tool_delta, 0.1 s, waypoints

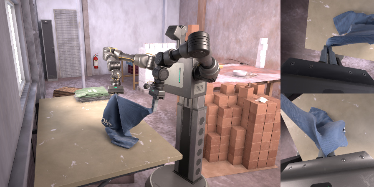R -172 482 1461, 2 82 -57, -100 0 -5, 3. L 77 430 1188, -17 98 -6, -39 -1 92, 4. Base. Camera 1467, 0 27 96, 100 0 0

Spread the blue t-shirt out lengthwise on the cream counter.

R480505452500501500497 L508492473501500500497 B500500500
